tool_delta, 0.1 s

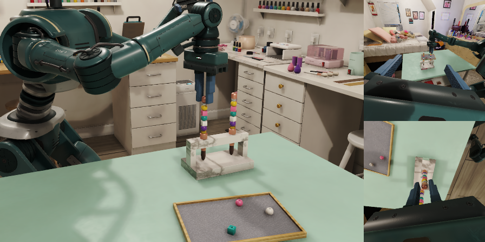R 60 262 965, 0 100 0, -71 0 70, 22. L 51 49 1511, 16 10 -98, -97 22 -14, 110. Base. Camera 470, 0 32 95, 100 0 0

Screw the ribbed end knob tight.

R500500499500500501507 L500500500 B500500500
